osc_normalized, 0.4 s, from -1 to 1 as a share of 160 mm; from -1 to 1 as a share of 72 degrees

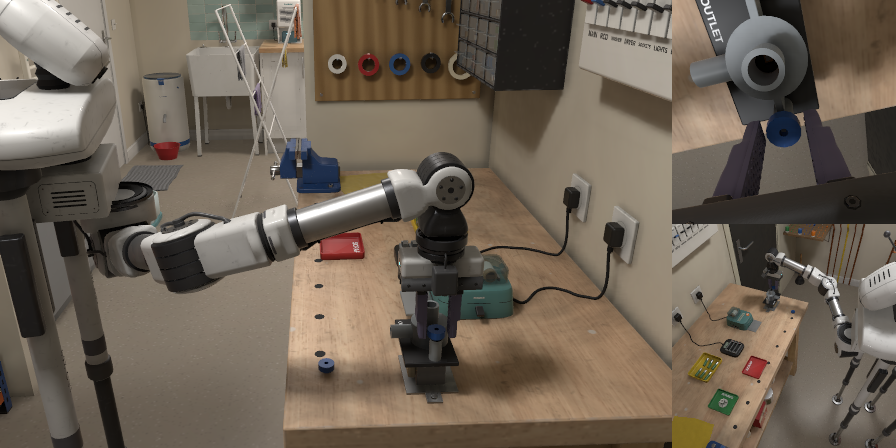R 716 -397 118, 1 0 -100, 98 -18 1, 32. Base. Camera 424 -1111 597, 18 91 -38, 98 -20 -1

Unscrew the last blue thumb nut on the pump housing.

[-0.001, -0.003, -0.002, 0.006, 0.002, -0.717, 0.41, 0.000, 0.000, 0.000]
